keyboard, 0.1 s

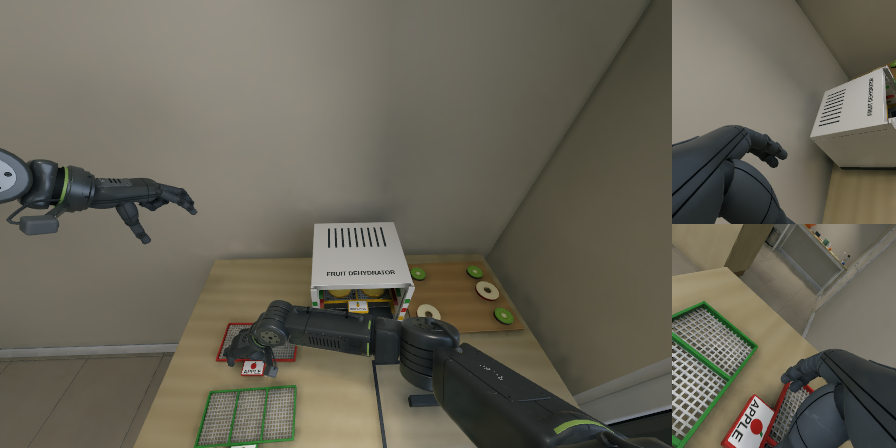R -216 662 221, 0 100 0, -100 0 0, 76, tips 13 -5 105, 20 84 105, 5 83 105, -8 33 55, -18 33 50. L -310 296 333, 15 98 15, -68 21 -70, 77, tips 13 6 104, 20 -84 105, 5 -84 105, -8 -33 55, -18 -33 50. Base. Camera 718, 0 67 74, 100 0 0

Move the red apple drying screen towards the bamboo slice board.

R> a1 f8 s1 x1
